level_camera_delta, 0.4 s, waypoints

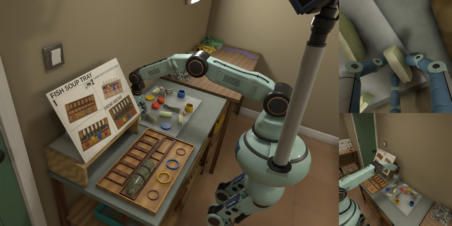R -99 855 1205, -1 100 1, -100 -1 -1, 37, tips 0 -25 145, 25 15 146, -23 12 145. Base. Camera 885, 6 56 83, 99 -11 0

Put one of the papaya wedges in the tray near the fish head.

R597435435499499500485t500504499i491494497m505498499
